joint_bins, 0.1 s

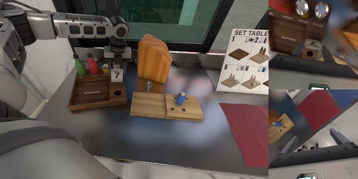R joints 132 72 -112 139 -92 82 -114, 365 -247 255, 43 0 -90, 0 -100 0, 110. L joints 96 61 -105 95 85 -85 75, 456 364 108, -1 16 -99, 65 -75 -12, 59. Torso joints 470. Base. Head 32 47. Camera 107 43 473, 58 37 -73, 54 -84 0

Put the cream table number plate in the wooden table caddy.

128 128 128 128 128 128 128 255 127 131 129 130 128 131 128 123 128 128 128 128 128 128
